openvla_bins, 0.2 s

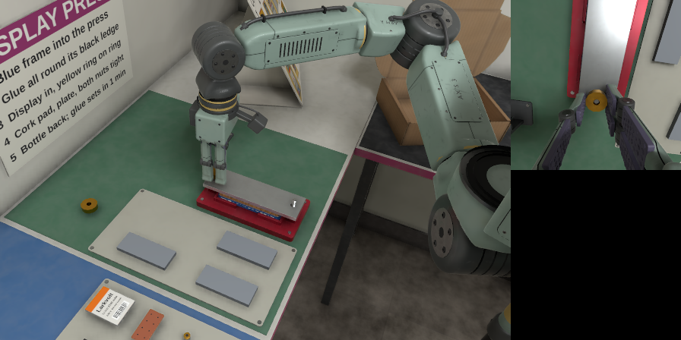R -71 -5 864, -6 72 69, -27 65 -71, 28. Base. Camera 661, 6 -72 -69

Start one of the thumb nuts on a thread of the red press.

128 128 128 122 194 190 46 128 128 128
